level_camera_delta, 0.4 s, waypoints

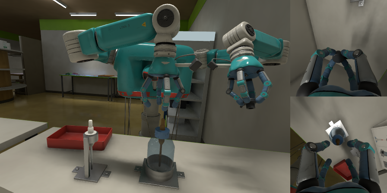R 51 91 382, 0 100 -4, -100 0 -8, 61, tips 0 -37 123, 37 0 123, 0 37 123, -37 0 123. L 283 66 364, -5 86 -51, -62 37 69, 23, tips 0 17 123, 18 0 123, 0 -19 123, -18 0 123. Base. Camera 309, 1 19 98, 100 -5 0

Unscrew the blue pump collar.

R510545494505504500501i500500500m500500500r500500500 L499500500500500500485t500487493i480499489m500521489r520499489 B500500500
